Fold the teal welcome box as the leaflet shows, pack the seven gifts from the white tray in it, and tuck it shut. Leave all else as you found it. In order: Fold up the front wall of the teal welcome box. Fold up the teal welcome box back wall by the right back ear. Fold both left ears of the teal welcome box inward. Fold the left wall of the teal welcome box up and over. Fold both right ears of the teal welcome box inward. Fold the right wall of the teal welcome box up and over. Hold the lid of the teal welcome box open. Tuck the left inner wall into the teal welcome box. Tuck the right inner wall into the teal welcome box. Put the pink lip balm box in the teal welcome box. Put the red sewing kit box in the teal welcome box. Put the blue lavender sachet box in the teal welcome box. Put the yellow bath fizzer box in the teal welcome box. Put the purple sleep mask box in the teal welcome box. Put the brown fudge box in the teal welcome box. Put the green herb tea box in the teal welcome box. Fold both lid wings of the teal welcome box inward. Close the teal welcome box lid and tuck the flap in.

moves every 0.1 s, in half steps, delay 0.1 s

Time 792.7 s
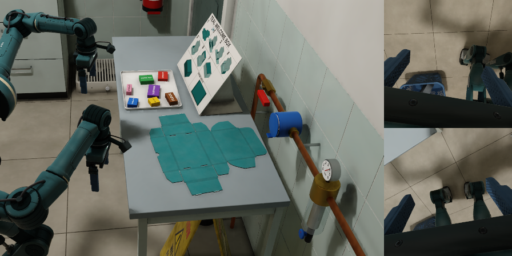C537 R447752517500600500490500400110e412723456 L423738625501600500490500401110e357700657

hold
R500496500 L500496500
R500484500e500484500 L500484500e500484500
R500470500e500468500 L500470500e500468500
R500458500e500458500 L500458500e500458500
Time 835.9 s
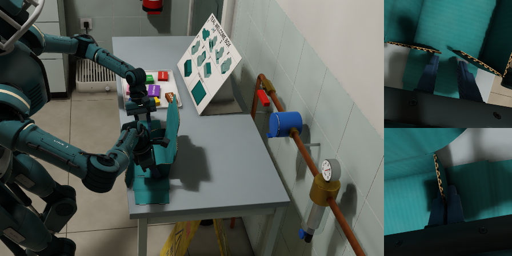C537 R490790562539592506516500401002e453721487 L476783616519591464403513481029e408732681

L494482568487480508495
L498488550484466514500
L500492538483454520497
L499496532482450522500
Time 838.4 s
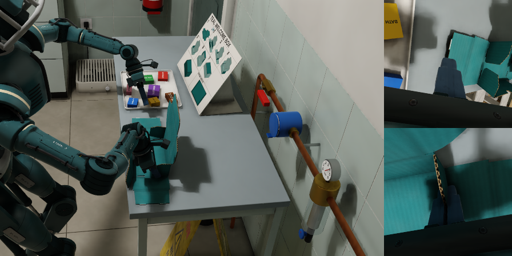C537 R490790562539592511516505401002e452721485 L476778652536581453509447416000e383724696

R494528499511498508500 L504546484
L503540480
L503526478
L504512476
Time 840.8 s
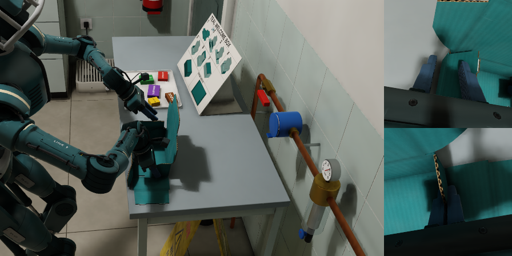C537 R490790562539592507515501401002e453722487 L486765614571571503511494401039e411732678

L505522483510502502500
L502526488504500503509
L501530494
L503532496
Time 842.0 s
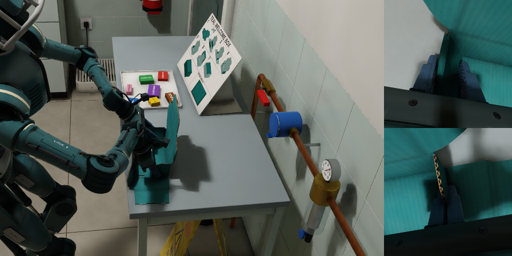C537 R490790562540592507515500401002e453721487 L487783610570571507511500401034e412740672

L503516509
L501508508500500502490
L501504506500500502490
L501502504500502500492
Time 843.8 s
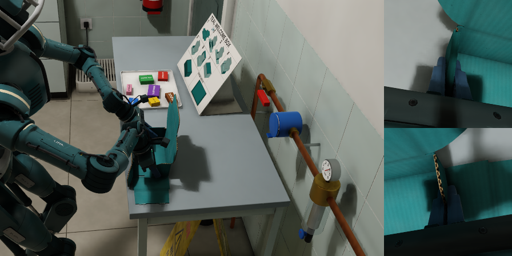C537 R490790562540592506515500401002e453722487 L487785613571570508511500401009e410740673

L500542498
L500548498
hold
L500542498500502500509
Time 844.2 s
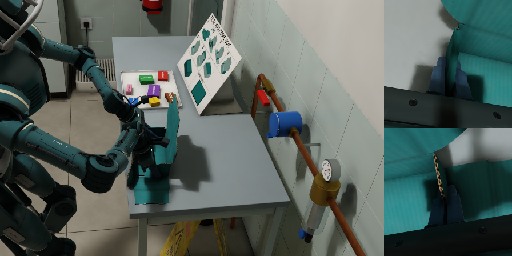C537 R490790562540592506515500401002e453722487 L486787613570571508511500401009e410741672

L502528498
L502514498
L502508498
R494528497 L503506496
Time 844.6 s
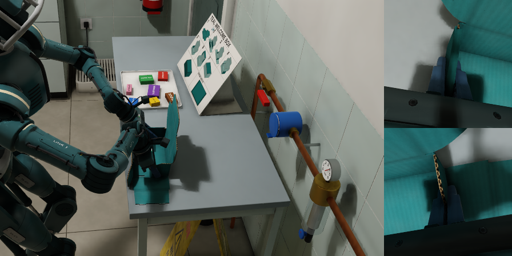C537 R490790562540591507515500401002e453722487 L486787613569572508511500401010e410741673

hold
hold
R496514497497496508515 L504514499500502498504
R498502500497496508522 L506518501500504498490
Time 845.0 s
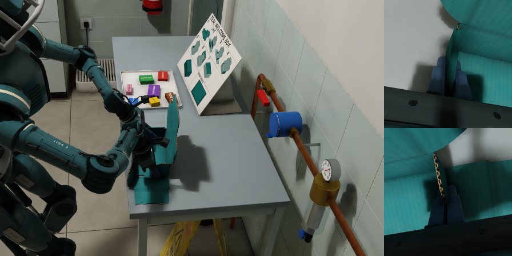C537 R490790562540592507515500401002e453722487 L486786613569572508511500401009e410741673

R500494500499498506500 L506520501
R499484504502498502522e504484499
R492458501 Le498502502
R480436497500500500518
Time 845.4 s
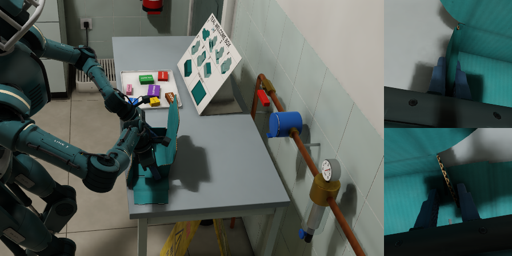C537 R489788562537593506517500401033e454720487 L487786613569572506509500400008e410741673

R473430492500498500500
R474438488498490502517
R476460484496470501500
R478478482494452499515
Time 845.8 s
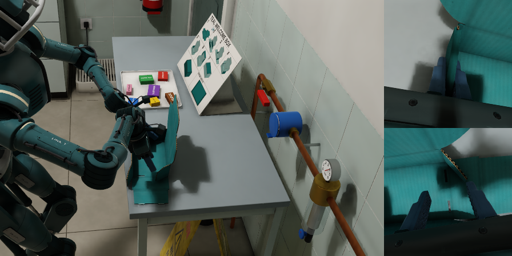C537 R484774560537593507520499402060e453713483 L487786613569572506509500400008e411740673

R479490479492444499500e482478457
R477494476492442499514e479478454
R476496474492440499500e475482452
R476496474492440499515e474484456
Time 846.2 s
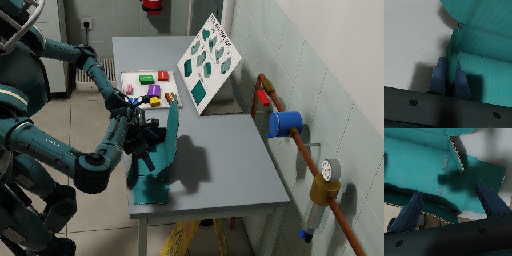C537 R478770556533593516556494418084e449708473 L487786613569572506509500400008e411740673

R476496474492442501500
R476494474494442501515
R474494474494440499500
R478496474492444499500
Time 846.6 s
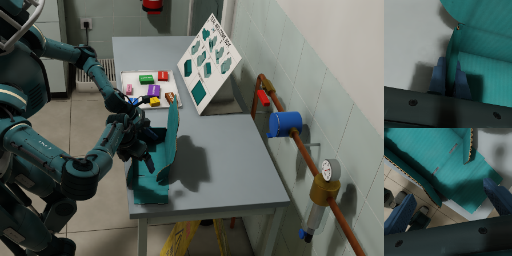C537 R473769550525594524586490451108e444705464 L487786613569572506509500400008e411740673

R486498484494466499500
hold
hold
hold
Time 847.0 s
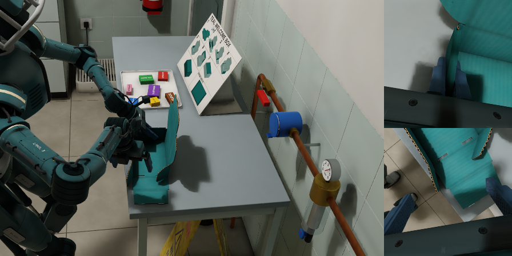C537 R469768546519594527596488475110e440704460 L487786613569572506509500400008e411740673

R502528500
R498554502
R495564503e506522511
R500562502
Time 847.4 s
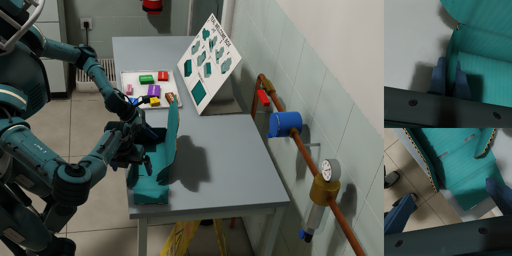C537 R469773547519594527596488475110e441707460 L487786613569572506509500400008e411740673

R508556499
R517544497
R531524495
R542508492500498500495
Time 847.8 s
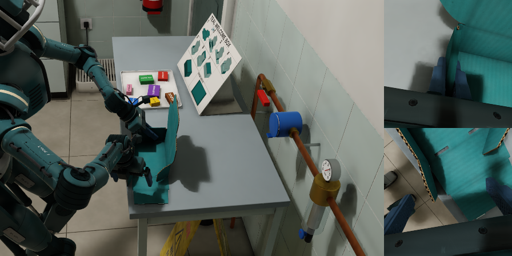C537 R470785547519594527596488475110e442711462 L487786613569572506509500400008e411740673

R544500501499488496500
R543498509495476493484
R534500513493472493500
R526502514495474493481
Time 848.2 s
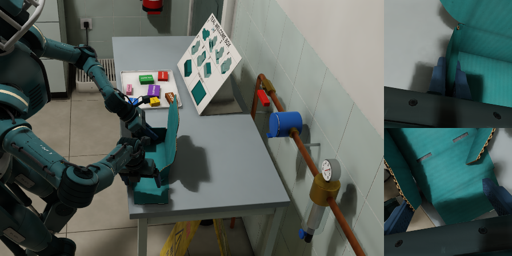C537 R479786547519594527598485484096e444711465 L487786613569572506509500400008e411740673

R520506515498478498500
R516506513500482502481
R509506509504488503500
R503506509508494503480
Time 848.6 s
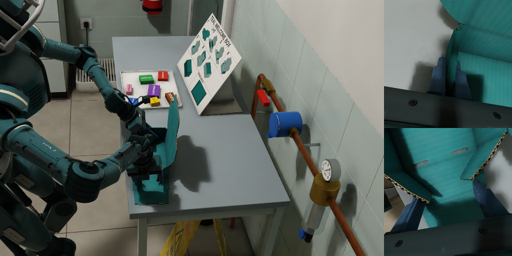C537 R483786550516595528599483502069e446711468 L487786613569572507509501400008e411740673

R500506512509498505500
R502504516509500505482
R499504522510500504500e505504509
R500504528508500501494e506504511
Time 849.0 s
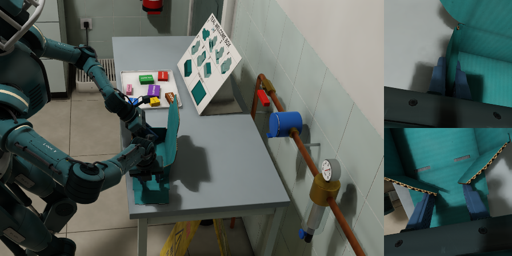C537 R483787552512593534599486504040e446712469 L487786613569572507509500400008e411740673

R498502536506500501500e511506520
R498502542502500500504e514504524
R497502546e517504531
R497502548500500500516e519502535
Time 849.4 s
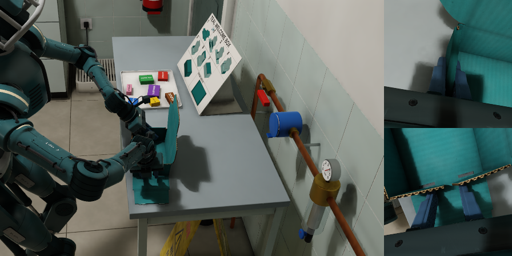C537 R483787559511592538599487504036e448713473 L487786613569572507509500400008e411740673

R501502545
R504500539500500500516
R501502533 L500520502500500498500
R500502526502500500506
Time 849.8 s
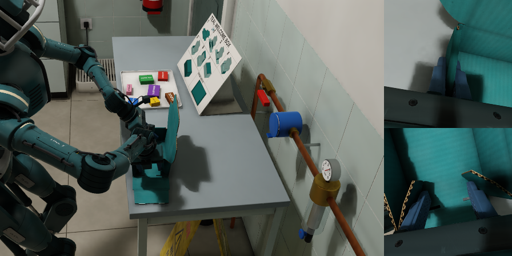C537 R482787568511592538599486503061e452714480 L487786613569572506509500400008e411740673

R501502518
R504500515501502496494
R512498512500506488500
R519498511501508482494
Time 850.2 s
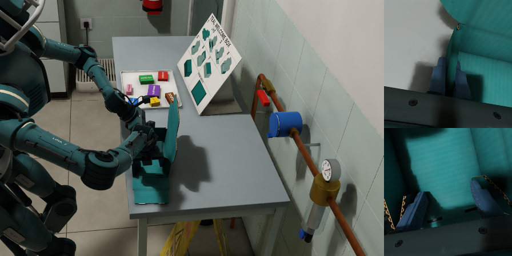C537 R482787573512592538599485503062e453715484 L487786613569572506509500400008e411740673

R521498509501508480500
R519498509502506484500
R511498506502504490500
R502500498500500498492
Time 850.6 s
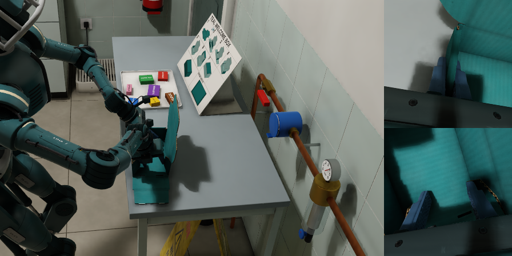C537 R486787575526589538596473497056e454715485 L487786613569572506509500400008e411740673

R493502481499496508500
R485502463497494518491
R482498449499492522500
R485492439501492520490
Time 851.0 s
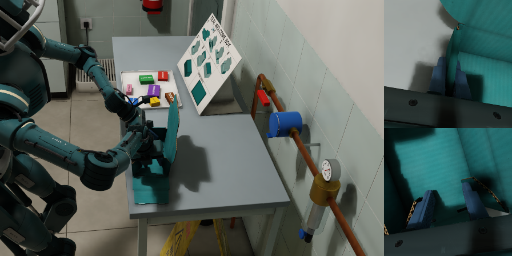C537 R485786571521590538597477499039e453714482 L487786613569572506509500400008e411740673

R494482424502494512491e470476435
R503472413507500507494
R506472420509510505500
R506480432511520510496
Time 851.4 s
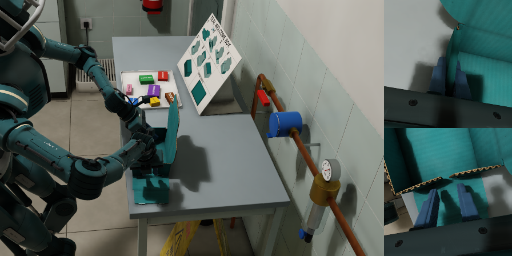C537 R483782555511591541599487502024e446710468 L487786613569572506509500400008e411740673

R506488448512534516500
R506494462513546522497
R505496468514550524500
R507494469515550523496
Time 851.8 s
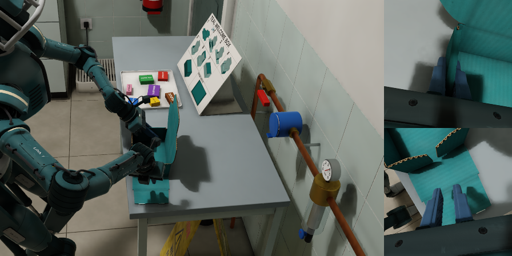C537 R484779543512588546597499478017e438709457 L487786613569572506509500400008e411740673

R507496469515550523500e475492476
R505496466515550523497
R505496466513548522500
R505496468515548523500
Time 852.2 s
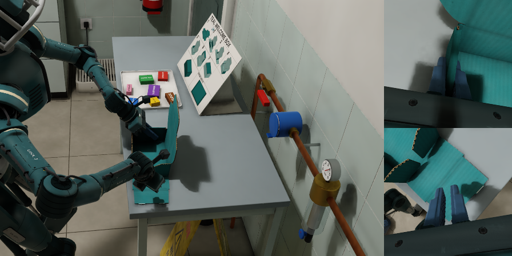C537 R485777536515585551581519444010e432708452 L487786613569572506509500400008e411740673

R507496469515550523500
R507498467514550524497
R507496467514548524500
R505496466513550522495
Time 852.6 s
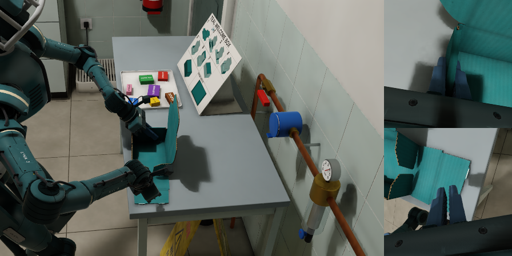C537 R486776529520582553550538422004e426708447 L487786613569572506509500400008e411740673

R505496466513550522500
R507498469513546520500
R505500481508528513500
hold
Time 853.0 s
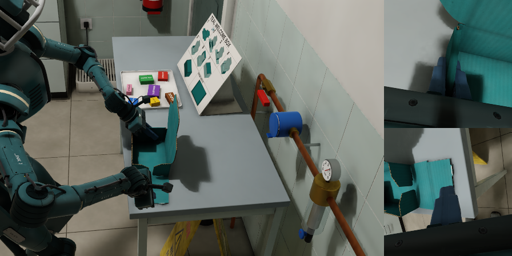C537 R487775521526581553512552415000e420707444 L487786613569572506509500400008e411740673

R502500500
R502500500500500500500
R502502500
R507512505 L499520504494500497500
R512522512 L499520506486500496500
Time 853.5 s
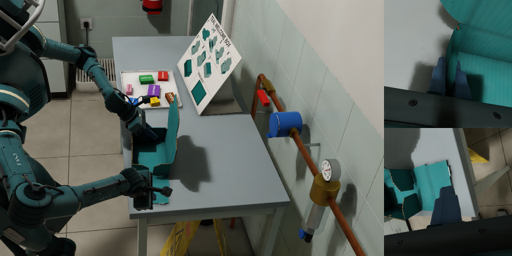C537 R487775521527581553507553416000e420707443 L487786613569572506509500400008e411740673

R508534515e522504514 L499520506484498496500
R502542514 L499520506486498496500
R502542516 L499520504490498496500
R499540520
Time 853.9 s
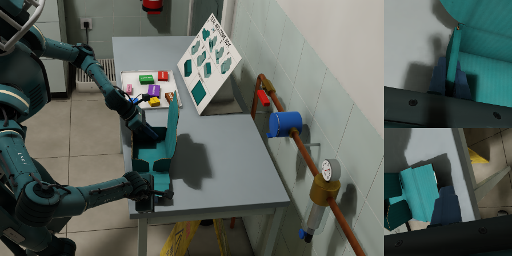C537 R489781523527580553508553416000e424708446 L487786613570571499509490401008e408740676

R500526524
R499512522
R501504522
R499502522
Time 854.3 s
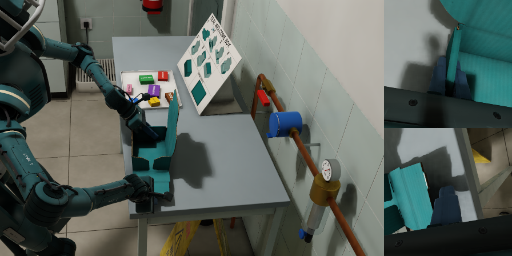C537 R488787528527581553508553416000e427711449 L487786613570571497509488401008e407740676

R500504516
R501500508498500500500 L498520502502500498500
R503476517492500499500 L498520502508500499500
R506448527486500498500 L498520500512500498500
